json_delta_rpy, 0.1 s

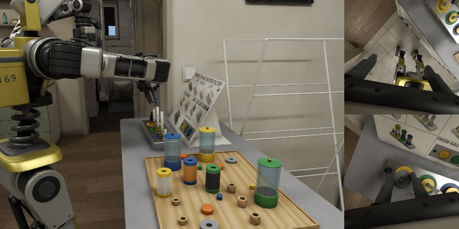R 555 2 148, 39 1 -92, 2 -100 0, 40. L 320 180 361, 0 0 -100, 0 -100 0, 110. Base. Camera -294 -958 414, 69 68 -25, 70 -71 0

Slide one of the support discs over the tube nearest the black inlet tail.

{"right": {"position": {"x": 0.5, "y": 0.1, "z": -13.8}, "grip": 0.32}}
